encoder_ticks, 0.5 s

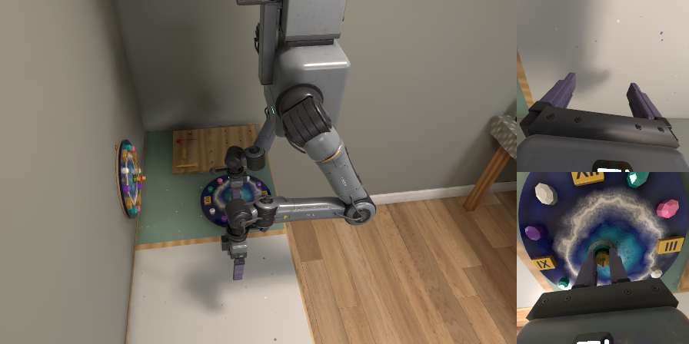R joints -12 9 -59 103 76 -84 162, 200 -51 48, 0 0 -100, 2 -100 0, 25. L joints -37 10 6 135 11 -94 -6, 246 348 171, 9 18 -98, -7 98 18, 94. Torso joints 774. Base. Camera 296 986 1233, -13 -69 -71, -99 15 3
1909,2152,1377,3218,2916,1093,3888,25,1631,2161,2114,3581,2176,983,1984,94,774,0,0,2048

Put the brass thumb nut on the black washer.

1902,2133,1391,3210,2962,1106,3972,40,1631,2161,2114,3581,2176,983,1984,94,774,0,0,2048
